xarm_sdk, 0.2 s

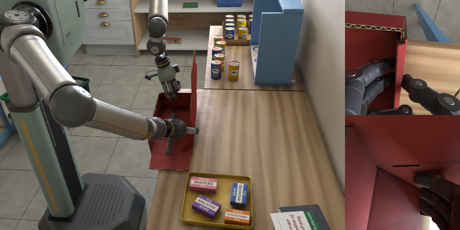R 537 -78 836, 38 73 -57, -92 34 -17, 49, tips 0 -37 145, 23 23 142, 0 30 147, -23 30 147. L 469 125 871, 29 2 -96, -2 100 1, 4, tips 0 6 142, 23 -16 148, 0 -16 149, -23 22 97. Base. Camera 647 -1095 1642, -13 80 -58, 99 12 -5
right.set_servo_cartesian([536.9, -78.2, 836.1, -163.3, 53.4, -96.8])
right.set_gripper_position(331)
right.move_thumb(0.0, -36.9, 145.2)
right.move_index(23.0, 22.7, 142.4)
right.move_middle(0.0, 29.9, 147.1)
right.move_ring(-23.0, 29.9, 147.1)
left.set_servo_cartesian([469.3, 124.7, 870.5, 179.2, 16.9, -179.0])
left.set_gripper_position(29)
left.move_thumb(0.0, 5.7, 142.1)
left.move_index(23.0, -16.2, 148.2)
left.move_middle(0.0, -16.2, 148.9)
left.move_ring(-23.0, 21.7, 97.3)
base.move(0.0, 0.0, 0.0)

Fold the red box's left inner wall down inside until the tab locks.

right.set_servo_cartesian([535.5, -82.5, 820.0, -163.2, 52.7, -97.2])
right.set_gripper_position(316)
right.move_thumb(0.0, -34.3, 144.8)
right.move_index(23.0, 29.8, 146.2)
right.move_middle(0.0, 29.8, 147.1)
right.move_ring(-23.0, 29.8, 147.1)
left.set_servo_cartesian([465.4, 123.9, 858.7, 179.2, 12.1, -179.5])
left.set_gripper_position(0)
left.move_thumb(0.0, -2.2, 138.4)
left.move_index(23.0, -5.8, 144.5)
left.move_middle(0.0, -3.9, 143.7)
left.move_ring(-23.0, 21.8, 97.0)
base.move(0.0, -0.1, 0.0)
